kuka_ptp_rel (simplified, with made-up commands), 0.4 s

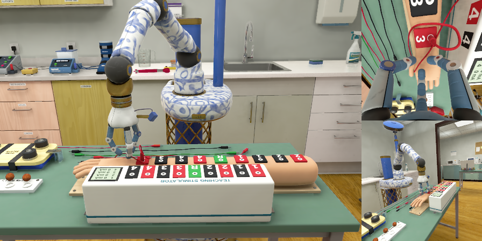R joints 28 49 10 80 -9 52 19, 575 -203 917, 1 1 -100, 82 -58 0, 27, tips 0 -22 146, 19 10 146, -19 10 146. Torso joints 582. Base. Camera 1352 -22 1297, -94 -1 -34, -1 100 -2

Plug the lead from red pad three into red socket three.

PTP_REL {A1 -0.09, A2 0.32, A3 -0.07, A4 0.14, A5 -0.03, A6 -0.46, A7 0.07}
GRIP(27.0)
